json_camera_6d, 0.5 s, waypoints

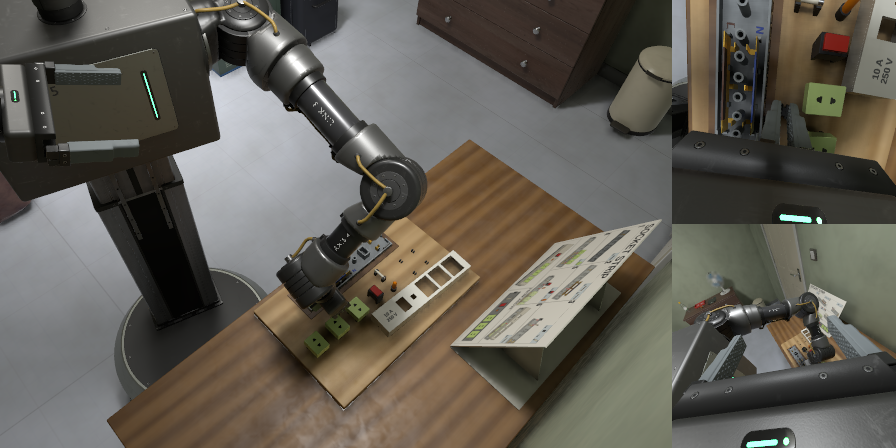R -262 -136 657, 87 -11 48, 36 81 -46, 110. L 1 177 1243, 27 36 89, 61 66 -45, 10. Camera 1157, 3 -58 -81
{"right": {"position": [-0.262, -0.136, 0.657], "rotation": [0.333, -0.574, -0.748, 0.358, 0.811, -0.463], "gripper": 0.110}, "left": {"position": [0.001, 0.177, 1.243], "rotation": [0.749, -0.662, 0.042, 0.607, 0.658, -0.445], "gripper": 0.010}}

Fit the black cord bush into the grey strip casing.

{"right": {"position": [-0.262, -0.137, 0.658], "rotation": [0.333, -0.574, -0.748, 0.358, 0.811, -0.463], "gripper": 0.110}, "left": {"position": [0.017, 0.146, 1.242], "rotation": [0.821, -0.570, -0.019, 0.488, 0.719, -0.494], "gripper": 0.000}}
